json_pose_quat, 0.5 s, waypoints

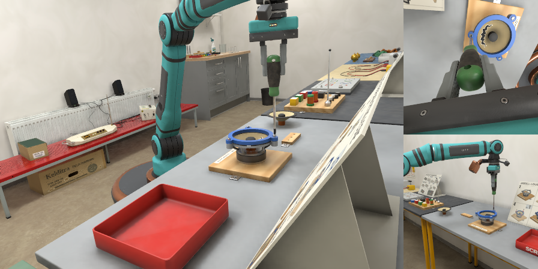R 849 -74 263, 0 1 -100, -73 -68 -1, 31. Camera 1368 -647 346, -80 53 -30, 57 82 -8
{"arm": {"position": [0.849, -0.074, 0.263], "rotation": [0.005, -0.918, 0.397, 0.001], "gripper": 0.031}}

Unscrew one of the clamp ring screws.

{"arm": {"position": [0.851, -0.074, 0.267], "rotation": [0.001, -0.649, 0.761, -0.001], "gripper": 0.022}}
